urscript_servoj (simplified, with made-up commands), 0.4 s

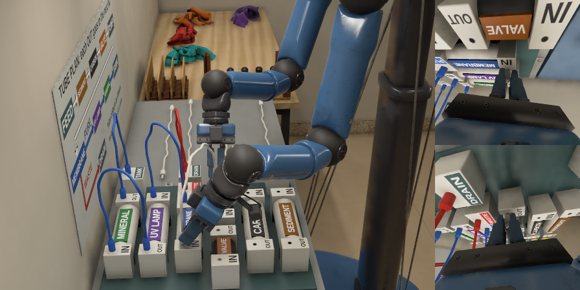R joints -47 23 87 19 -86 -40, 418 253 103, 4 51 -86, -100 1 -4, 13. L joints 47 13 101 28 -96 -54, 482 498 101, 53 -12 -84, 24 97 1, 13. Torso joints 726. Base. Camera 423 1472 848, -1 -88 -48, -100 2 -3
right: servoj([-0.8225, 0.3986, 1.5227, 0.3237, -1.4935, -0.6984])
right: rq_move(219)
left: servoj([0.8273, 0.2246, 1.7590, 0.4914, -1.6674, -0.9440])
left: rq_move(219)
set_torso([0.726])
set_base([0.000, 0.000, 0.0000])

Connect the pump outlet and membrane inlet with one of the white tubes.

right: servoj([-0.8940, 0.3726, 1.5207, 0.1416, -1.4176, -0.3656])
right: rq_move(254)
left: servoj([0.7566, 0.1616, 1.8001, 0.3321, -1.5426, -0.6410])
left: rq_move(254)
set_torso([0.725])
set_base([0.000, 0.000, -0.0002])
